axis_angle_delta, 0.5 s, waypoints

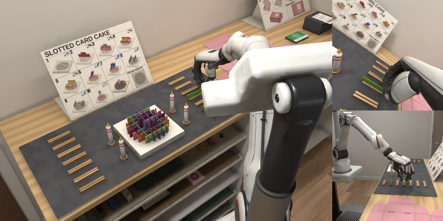R 708 -264 72, 11 2 -99, 99 9 11, 17, tips 21 47 176, 34 85 177, 9 86 177, -14 57 94, -30 55 84. Base. Camera -227 401 914, 67 -34 -66, -49 -87 -4

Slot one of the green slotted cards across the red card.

position: 0.0 0.0 -0.5; rotation: -0.85 -0.53 -0.01 0.5; gripper: 1.6; thumb: 0.0 0.2 0.0; index: 0.0 -0.1 0.0; middle: 0.0 -0.2 0.0; ring: 0.0 0.0 0.0; little: 0.1 0.0 -0.1
base: 0.0 0.0 0.0
